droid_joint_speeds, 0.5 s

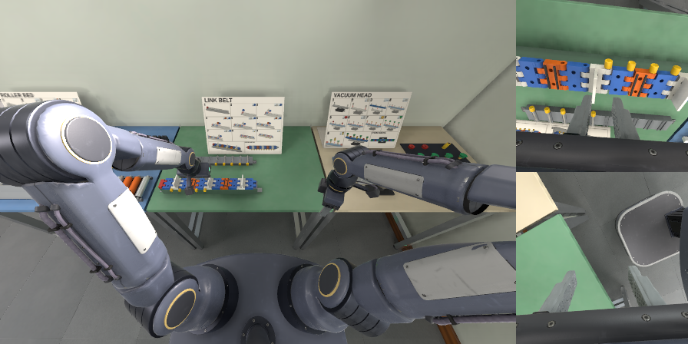R joints 25 5 30 127 -28 54 -46, 321 -233 191, 0 0 -100, -93 37 0, 67. L joints -24 26 -31 117 -15 20 9, 470 235 139, 34 0 -94, -1 100 0, 26. Torso joints 584. Base. Head 0 53. Camera 45 0 740, 60 0 -80, 0 -100 0

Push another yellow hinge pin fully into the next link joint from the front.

[0.00, -0.01, 0.00, 0.01, 0.00, 0.00, 0.00, 0.39, 0.36, 0.58, 0.31, -0.86, 0.19, 0.22, -0.16, 0.77, 0.000, 0.000, 0.000, 0.000, 0.00, 0.00]
